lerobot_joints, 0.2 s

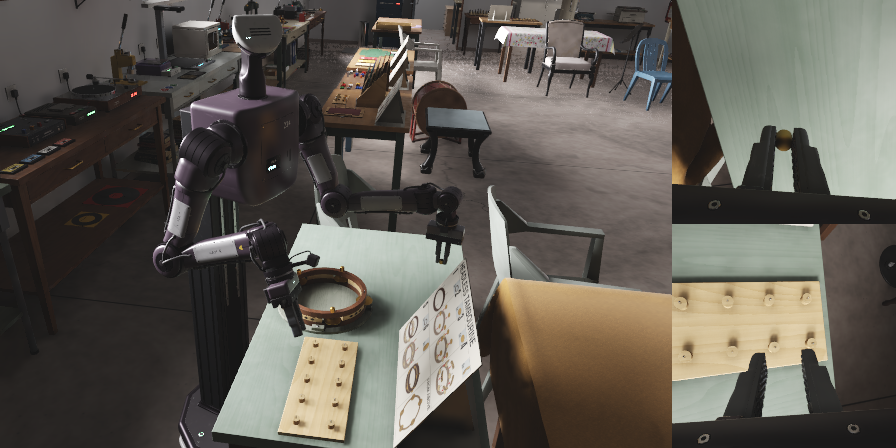R joints -19 11 -1 136 53 -89 110, 398 -324 196, 46 -13 -88, 32 -90 30, 28. L joints 21 2 13 83 -11 -103 -85, 545 304 108, 0 0 -100, -99 -11 0, 13. Torso joints 827. Base. Camera 919 -1183 973, -40 80 -45, 88 47 3
{"right_j1.pos": -19.2, "right_j2.pos": 10.9, "right_j3.pos": -0.5, "right_j4.pos": 136.0, "right_j5.pos": 53.1, "right_j6.pos": -89.2, "right_j7.pos": 110.3, "right_grip.pos": 25, "left_j1.pos": 20.6, "left_j2.pos": 1.9, "left_j3.pos": 12.7, "left_j4.pos": 82.9, "left_j5.pos": -11.4, "left_j6.pos": -103.3, "left_j7.pos": -85.2, "left_grip.pos": 12, "t1.pos": 826.6, "forward.pos": 0.0, "left.pos": 0.0, "turn_left.pos": 0.0}

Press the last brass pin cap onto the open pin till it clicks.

{"right_j1.pos": -19.2, "right_j2.pos": 10.9, "right_j3.pos": -0.5, "right_j4.pos": 136.0, "right_j5.pos": 53.1, "right_j6.pos": -89.2, "right_j7.pos": 110.3, "right_grip.pos": 25, "left_j1.pos": 14.1, "left_j2.pos": -0.8, "left_j3.pos": 7.7, "left_j4.pos": 91.5, "left_j5.pos": -9.7, "left_j6.pos": -105.3, "left_j7.pos": -83.9, "left_grip.pos": 0, "t1.pos": 826.5, "forward.pos": -0.3, "left.pos": 0.2, "turn_left.pos": 0.0}
